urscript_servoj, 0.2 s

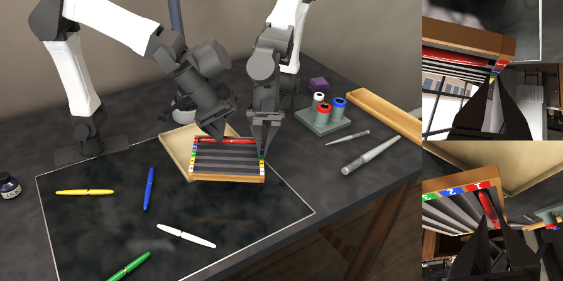R joints 56 -4 118 31 84 -6, 248 2 103, 24 54 -81, -90 43 2, 19. L joints 43 -8 125 22 101 14, 335 77 95, 60 -29 -74, 42 91 -1, 9. Camera 876 -250 645, -72 27 -64, 35 94 -1
servoj([0.9805, -0.0735, 2.0513, 0.5415, 1.4731, -0.1095]) # right
rq_move(189) # right
servoj([0.7488, -0.1412, 2.1896, 0.3842, 1.7710, 0.2387]) # left
rq_move(224) # left

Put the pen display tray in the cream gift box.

servoj([0.9796, -0.1009, 2.0279, 0.5904, 1.4725, -0.1102]) # right
rq_move(255) # left
